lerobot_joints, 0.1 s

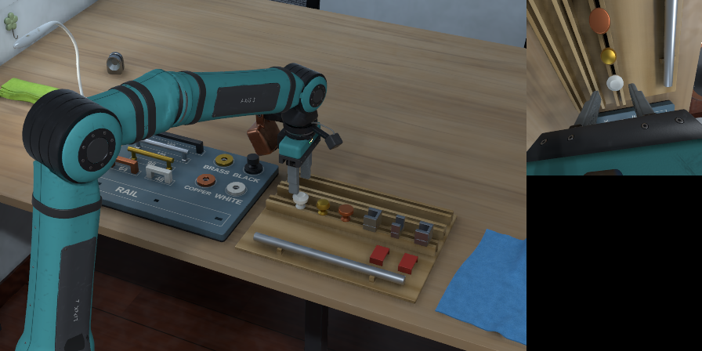R joints 26 9 102 0 70 -107, 658 -296 849, 0 0 -100, -99 16 0, 50. Camera -801 -661 1935, 78 24 -58, 28 -96 -2
{"j1.pos": 26.3, "j2.pos": 8.5, "j3.pos": 101.6, "j4.pos": 0.0, "j5.pos": 69.6, "j6.pos": -106.9, "grip.pos": 46}

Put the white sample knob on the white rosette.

{"j1.pos": 26.7, "j2.pos": 8.6, "j3.pos": 102.4, "j4.pos": 0.0, "j5.pos": 68.8, "j6.pos": -107.3, "grip.pos": 46}
